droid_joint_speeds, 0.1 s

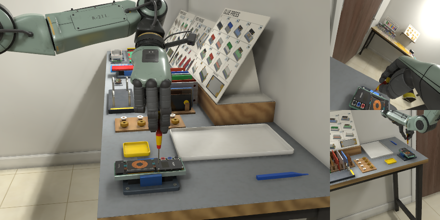R joints 8 27 72 -43 -112 101, 578 -216 147, -6 -10 -99, -51 -85 12, 1, tips 21 45 149, 31 67 150, 8 63 149, -14 50 71. Torso joints 824. Base. Camera 245 -787 425, 49 80 -35, 85 -52 0

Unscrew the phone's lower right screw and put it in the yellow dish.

[0.00, -0.01, -0.08, 0.03, 0.07, 0.07, 1.00, 0.000, 0.000, 0.000, 0.000, 0.000, 0.000, 0.000, 0.000, 0.000, 0.000, 0.000, 0.000, 0.000, 0.000, 0.000, 0.00]
